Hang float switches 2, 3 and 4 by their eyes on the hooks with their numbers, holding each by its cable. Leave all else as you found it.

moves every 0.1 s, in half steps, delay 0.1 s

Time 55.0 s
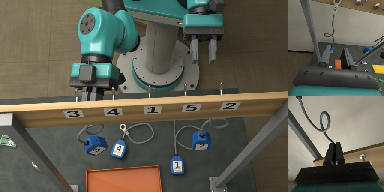C565 R473690325492527404595471484005 L539698364501526403400502499032

hold
hold
hold
hold
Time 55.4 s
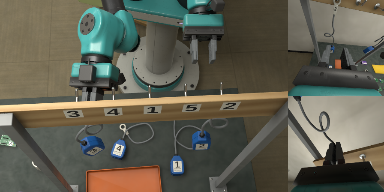C565 R473690325492527404595471484005 L539698364501526403400502499032

hold
hold
hold
hold
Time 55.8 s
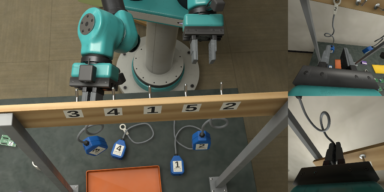C565 R473690325492527404595471484005 L539698364501526403400502499032

hold
hold
hold
hold
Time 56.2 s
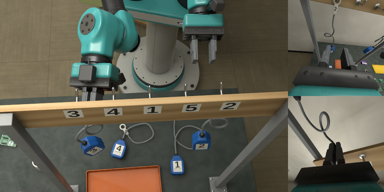C565 R473690325492527404595471484005 L539698364501526403400502499032

hold
hold
hold
hold
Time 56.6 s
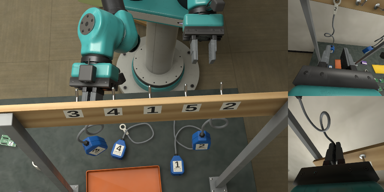C565 R473690325492527404595471484005 L539698364501526403400502499032

hold
hold
hold
hold
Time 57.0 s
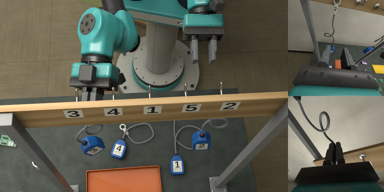C565 R473690325492527404595471484005 L539698364501526403400502499032

hold
hold
hold
R500500500498500501527
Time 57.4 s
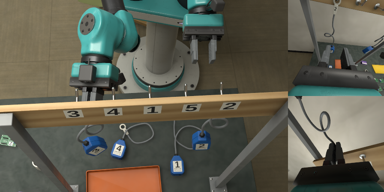C565 R473690325492527404595471484005 L539698364501526403400502499032

hold
hold
hold
hold
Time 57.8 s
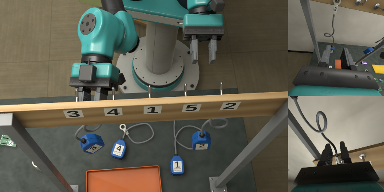C565 R473690325492526404595472485032 L539698364501526403400502499032

hold
R500500504503500501500
R501498518504498500500
R501496538506498494500
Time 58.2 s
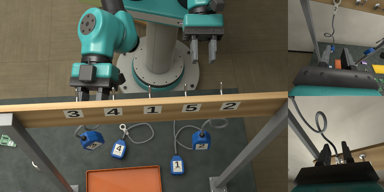C565 R473690326492527404595472484032 L539698364501526403400502499032

R501500566511500487500
R502506589516502480500
R502516593517506472500
R504530585519508469500
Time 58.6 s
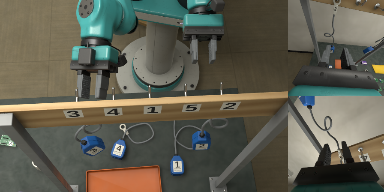C565 R473691341495536407591463481032 L539698363501526403400502499032

R506552563522510469500
R510572547523514471500
R513584532523516471500
R514586524523516471500
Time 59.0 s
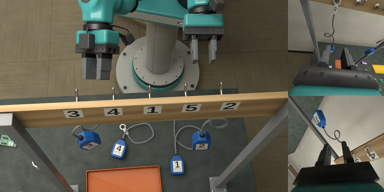C565 R474703354497550414578448467032 L539698364501526403400502499032

R514588517522516474500
R513586515521518477500
R514586513521520477500
R513586511521522477500
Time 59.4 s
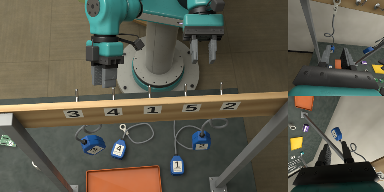C565 R478724358498565424559440446032 L539698364501526403400502499032

R512586509521522477500
R513582507520522479500
R515586506520524479500
R513586507520526479500
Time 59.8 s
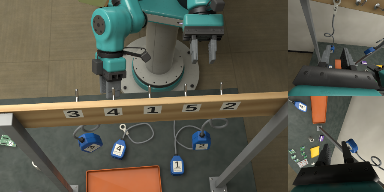C565 R480741360497575434541441430032 L539698364501526403400502499032

R512584505521528481500
R512584505520528482500
R512586505520528482500
R513584507519528485500
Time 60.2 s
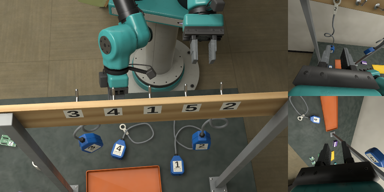C565 R483759361497585447517448416032 L539698364501526403400502499032

R513582507519528485500
R512580505519530485500
R511582503518530487500
R510580506517530490500
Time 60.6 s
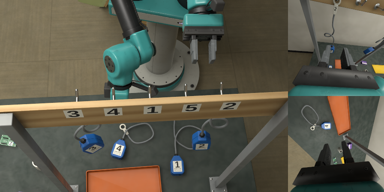C565 R486777362497592461492461408032 L539698364501526403400502499032

R510582506518530487500
R509582504518532487500
R507582505517532490500
R507578505517532493500
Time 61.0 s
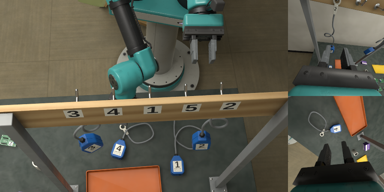C565 R488795363497597474467475409032 L539698364501526403400502499032

R509580504517532493500
R509578504517532493500
R506578506517534493500
R504580503515534494500
